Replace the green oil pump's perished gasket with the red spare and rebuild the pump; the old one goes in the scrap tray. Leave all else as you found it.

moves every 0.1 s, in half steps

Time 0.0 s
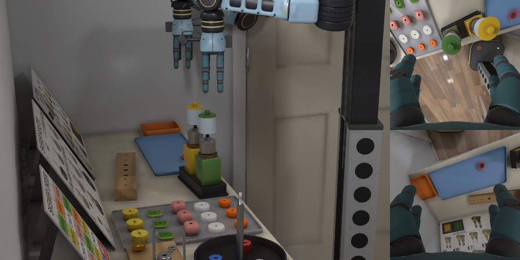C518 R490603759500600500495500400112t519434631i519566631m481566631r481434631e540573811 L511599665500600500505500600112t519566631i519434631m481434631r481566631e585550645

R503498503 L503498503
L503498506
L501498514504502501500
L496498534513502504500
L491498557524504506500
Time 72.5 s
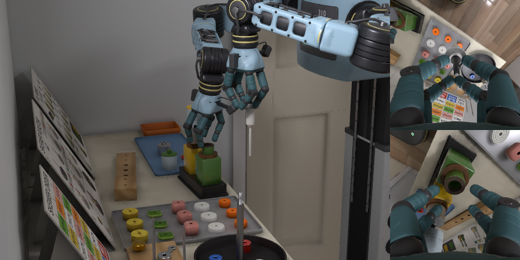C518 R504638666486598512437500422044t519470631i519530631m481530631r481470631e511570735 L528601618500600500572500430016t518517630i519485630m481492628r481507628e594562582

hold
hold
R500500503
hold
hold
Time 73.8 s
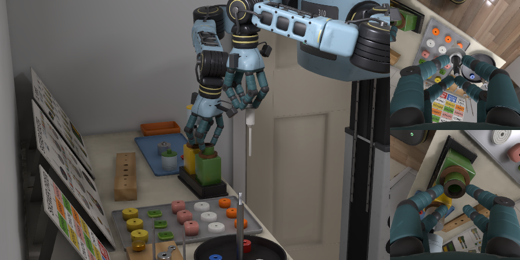C518 R503640666485598512437500422031t519476631i519523631m481521630r481480631e511571735 L528601618500600500572500430016t518517630i519485630m481492628r481507628e594562582

Rt500502499i500497499
hold
hold
R502492504
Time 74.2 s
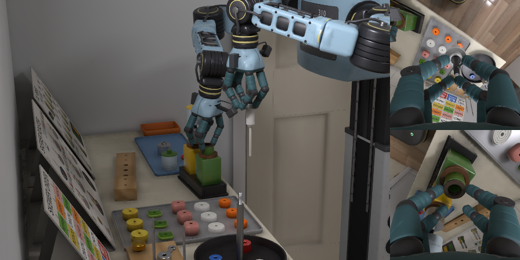C518 R503640666485598512437500422031t519476631i519523631m481520630r481481630e511571735 L528601618500600500572500430016t518517630i519485630m481492628r481506629e594562582

R503486503t500504500i500496499m500499500r500501500
R503480503
R503476503
R503466503
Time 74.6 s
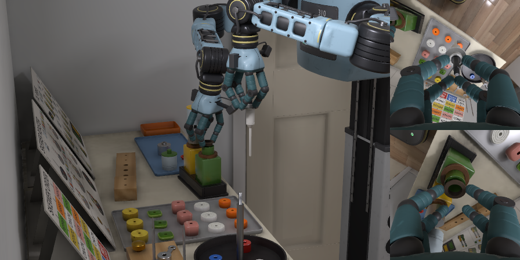C518 R504637666485598512437500422030t519477631i519523631m481519630r481481630e510570735 L528601618500600500572500430016t518517630i519485630m481492628r481506629e594562582

R501452501
R501430501
R500412503
R500394506e499446504
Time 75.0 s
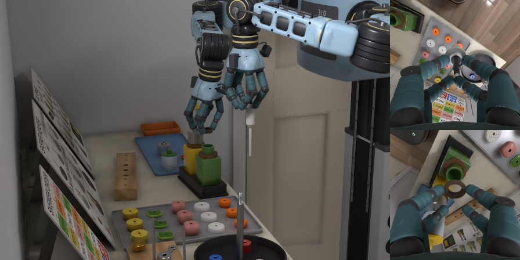C518 R503626666485598512437500422030t519477631i519523631m481519630r481482630e510566736 L528601618500600500572500430016t518517630i519485630m481492628r481506629e594562582

R499384513
R494392533501504501500
R488412554501506501500
R479442584501510501500
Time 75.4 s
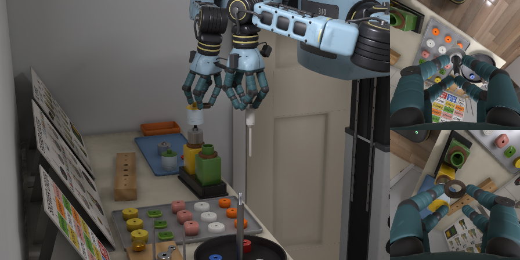C518 R502611671485598512436499423030t519477631i519523631m481519630r481482630e509558740 L528601618500600500572500430016t518517630i519485630m481492628r481506629e594562582

R472466610501514501500
R467484630503516500500
R464494641503520500500
R463498646503522500500e505502627
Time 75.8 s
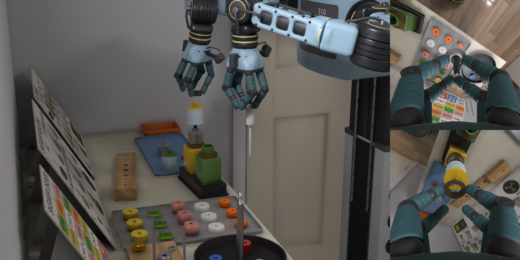C518 R497608687485598513431499428030t519477631i519523631m481519630r481482630e507556756 L528601618500600500572500430016t518517630i519485630m481492628r481506629e594562582

R463502646503524500500e515498628
R463508646503526500500
R463516646503526500500
R463528643503528500500
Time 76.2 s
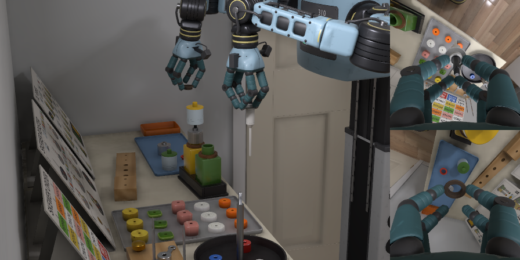C518 R490609711487598515421499438030t519477631i519523631m481519630r481482630e509557776 L528601618500600500572500430016t518517630i519485630m481492628r481506629e594562582

R464540641503528500500
R467554636503530500500
R468566631504530501500
R469574627504530501500e545522575
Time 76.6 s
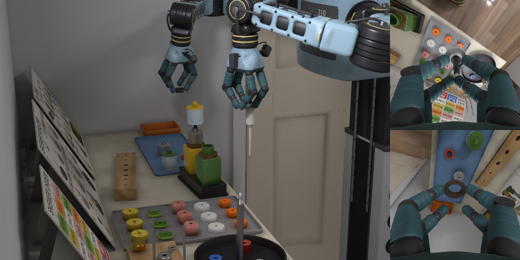C518 R485617731490598518413500451030t519477631i519523631m481519630r481482630e516561792 L528601618500600500572500430016t518517630i519485630m481492628r481506629e594562582

R469578624504528501500
R469578624503528500500
R468578623501526501500
R469580621501526501500
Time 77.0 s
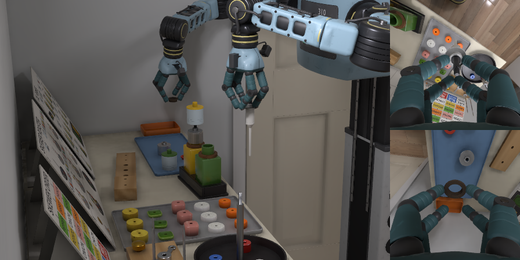C518 R479629750493598520406500465030t519477631i519523631m481519630r481482630e523564802 L528601618500600500572500430016t518517630i519485630m481492628r481506629e594562582

R469578621503526503500
R469578621503524503500
R469578621504524501500
R471576620501520501500
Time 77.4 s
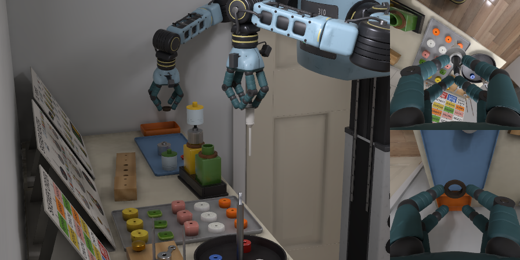C518 R474642768495597523403501477029t519477631i519523631m481519630r481482630e528567808 L528601618500600500572500430016t518517630i519485630m481492628r481506629e594562582

R473574614501518501500
R476566603501516501500
R479556590501512501500
R483544571501510501500
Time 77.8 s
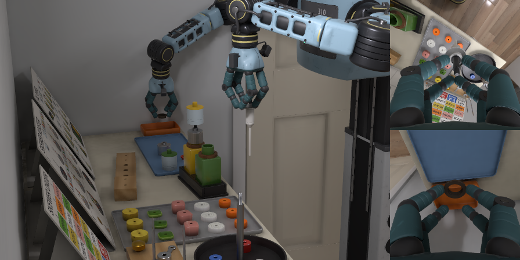C518 R470652784498597523401501486029t519477631i519523631m481519630r481482630e531569810 L528601619500600500572500430016t518517630i519485630m481492628r481506629e594562582

R488534551
R493520531
hold
hold
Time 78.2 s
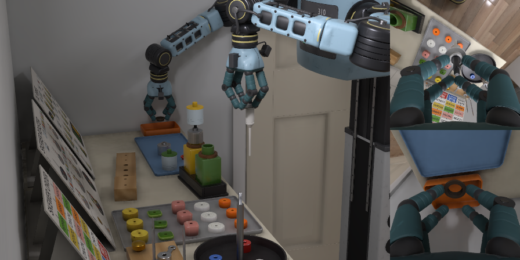C518 R468656789498597524401501488029t519477631i519523631m481519630r481482630e531570810 L528601618500600500572500430016t518517630i519485630m481492628r481506629e594562582

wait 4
R503498497
hold
hold
R503498497
hold
hold
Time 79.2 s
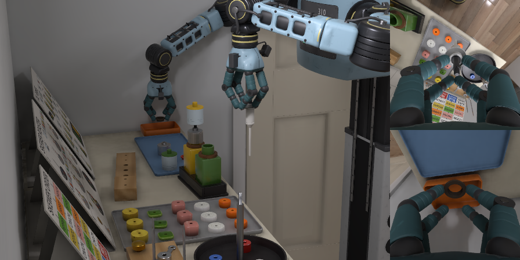C518 R468656789497597524401500488029t519477631i519523631m481519630r481482630e531570810 L528601618500600500572500430016t518517630i519485630m481492628r481506629e594562582

hold
R502502513499498501500
R501508525497492500500
R500516544494486500500
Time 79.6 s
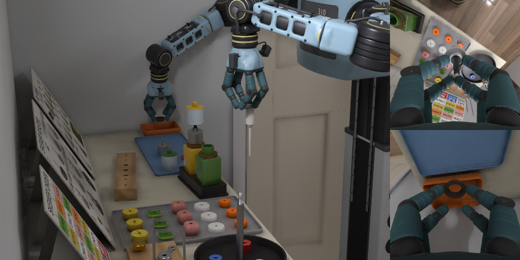C518 R468656791497597523401500486029t519477631i519523631m481519630r481482630e531570810 L528601618500600500572500430016t518517630i519485630m481492628r481506629e594562582

R501522555493480499500
R501530555493480499500
R500536547494484500500e501500501
R501544528
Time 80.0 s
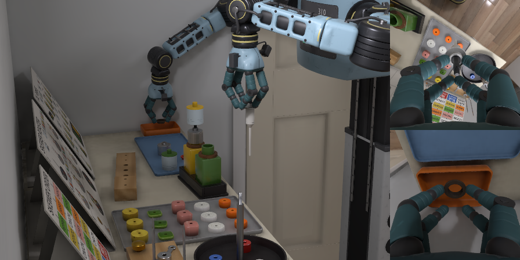C518 R467661799496598519403500476029t519477631i519523631m481519630r481482630e533570812 L528601619500600500572500430016t518517630i519485630m481492628r481506629e594562582

R501548514499494501500
R502544507
R503536503
R503526500
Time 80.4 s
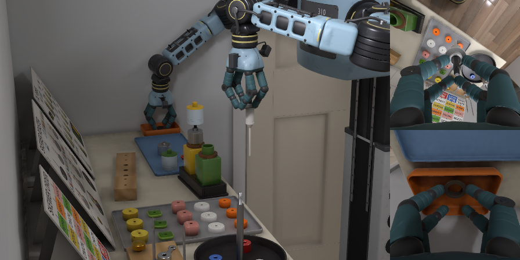C518 R467668800495598518403500475029t519477631i519523631m481519630r481482630e531572810 L528601618500600500572500430016t518517630i519485630m481492628r481506629e594562582

R503520500
R501514499
hold
hold
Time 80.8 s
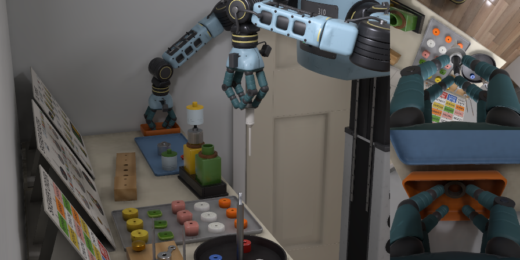C518 R467670800495598518403500474029t519477631i519523631m481519630r481482630e530573809 L528601618500600500572500430016t518517630i519485630m481492628r481506629e594562582

hold
R503498500t500502499i500497500
Rt500501500i500499500
Rt500499500i500501500m500501500r500499500
Rt500496500i500503500m500504500r500496500
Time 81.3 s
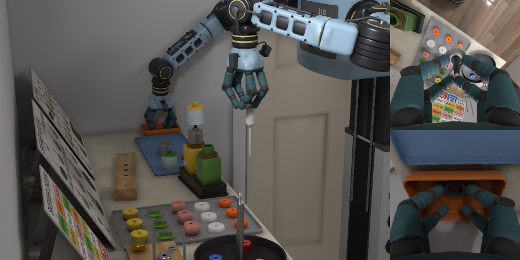C518 R467670800495598518403500474031t519477631i519524631m481519630r481481630e530573809 L528601618500600500572500430016t518517630i519485630m481492628r481506629e594562582

Rt500494500i500505500m500506500r500494500
Rt500493500i500507500m500508501r500490501
Ri500504500m500507501
Rt500498500
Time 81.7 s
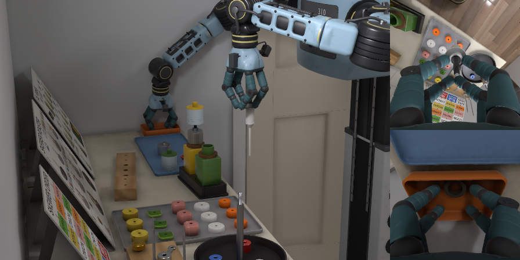C518 R467670800495598518403500474044t519470631i519530631m481527631r481473631e531573809 L528601618500600500572500430016t518517630i519485630m481492628r481506629e594562582

Rm500503500r500497500
hold
R503494500
R503484500
R503472500
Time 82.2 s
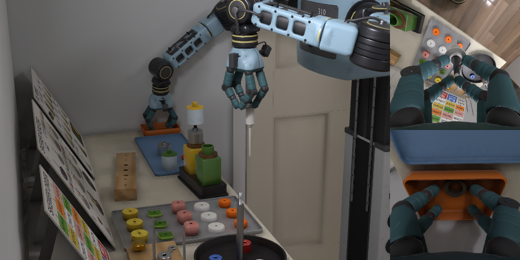C518 R467670800495598519403500475044t519470631i519530631m481530631r481470631e531573809 L528601618500600500572500430016t518517630i519485630m481492628r481506629e594562582

R501456499
R503444497
R504432493
R509430481500498500500
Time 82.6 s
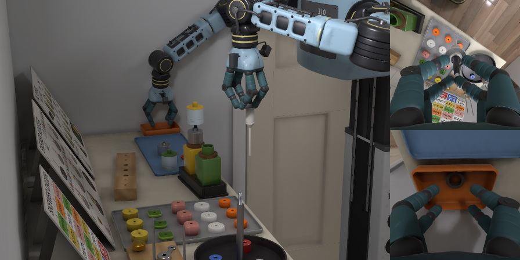C518 R467663800495598518403500474044t519470631i519530631m481530631r481470631e533570812 L528601618500600500572500430016t518517630i519485630m481492628r481506629e594562582

R514442458500492500500
R522460436500484500500
R529478410500474500500
R534488390501466499500
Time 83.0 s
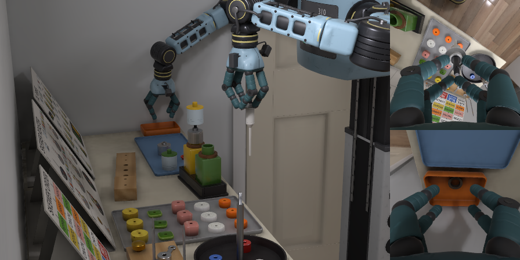C518 R470655792493598518405499468044t519470631i519530631m481530631r481470631e535568813 L528601619500600500572500430016t518517630i519485630m481492628r481506629e594562582

R541496377501458499500
R545498367499452499500
R546498362499448499500e468502476
R546498362499446499500
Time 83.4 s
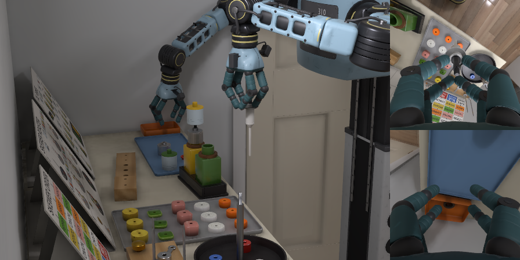C518 R476655773489598517415500447044t519470631i519530631m481530631r481470631e533569811 L528601618500600500572500430016t518517630i519485630m481492628r481506629e594562582

R544498361500446500500
R544498364500448500500
R543498365499450499500
R543498371499454499500
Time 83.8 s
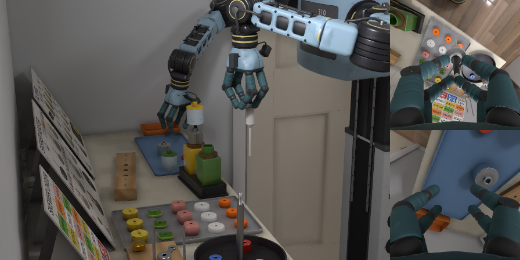C518 R482655752485598513433500425044t519470631i519530631m481530631r481470631e526570805 L528601618500600500572500430016t518517630i519485630m481492628r481506629e594562582

R540500384499462499500
R533500400497470500500
R527500421500478500500
R522498441
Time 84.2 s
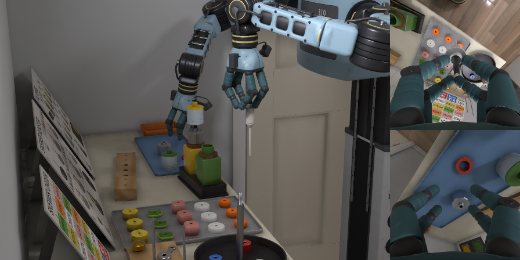C518 R487655736484598510447500415044t519470631i519530631m481530631r481470631e520573797 L528601618500600500572500430016t518517630i519485630m481492628r481506629e594562582

R514498464500492500500e482498475
hold
hold
hold
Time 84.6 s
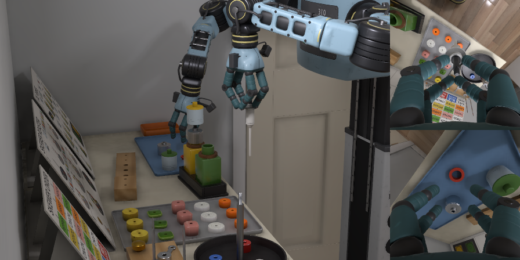C518 R489655731483598510451501413044t519470631i519530631m481530631r481470631e518573794 L528601618500600500572500430016t518517630i519485630m481492628r481506629e594562582

hold
hold
R497514500
R494530500
R490550502
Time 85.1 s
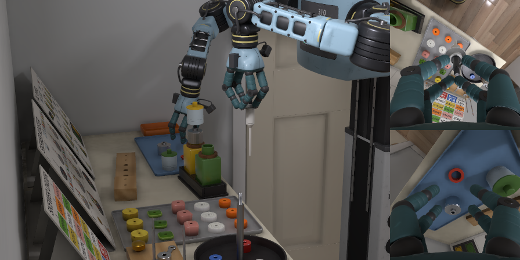C518 R489656730483598510451500413044t519470631i519530631m481530631r481470631e517573793 L528601618500600500572500430016t518517630i519485630m481492628r481506629e594562582

R487562502
R490562502 Lt500497500i500508498
R496556502499498501500
R499546501
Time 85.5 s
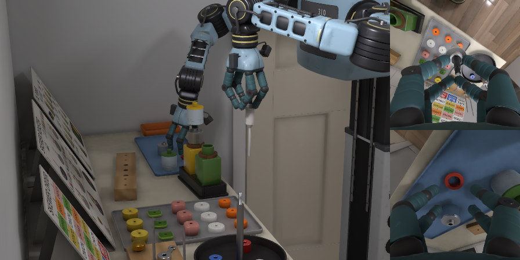C518 R487666730484598510451501413044t519470631i519530631m481530631r481470631e517577790 L528601618500600500572500430016t518518631i519486630m481492628r481506629e594562582

R501538501 Lt500494498i500507497m500502499r500498499
R501526501
hold
hold
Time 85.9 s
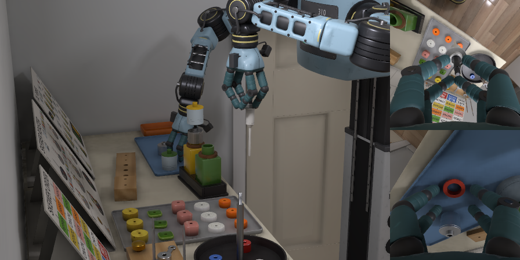C518 R487671731483598509452500412044t519469631i519530631m481530631r481470631e516579789 L528601618500600500572500430016t518517631i519485630m481492628r481506628e594562582

hold
Rt500505500i500495500m500495500r500505500
R501502501
R503502503t500505500i500495500r500505500
Rt500506500i500494500m500495500r500505500
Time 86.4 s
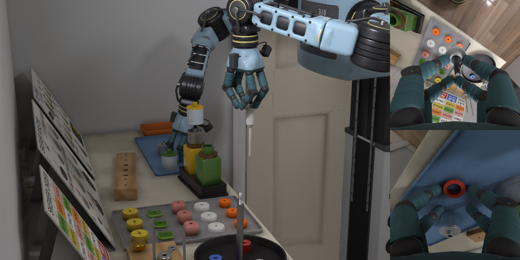C518 R487671731483598509452500412038t518473631i519527631m481526631r481474631e517579789 L528601618500600500572500430016t518517631i519485630m481492628r481506628e594562582

Ri500494500m500495500r500505500
Rt500503500i500498500m500499500r500501500
Rt500504499i500495499m500496499r500505499
hold
Ri500495499
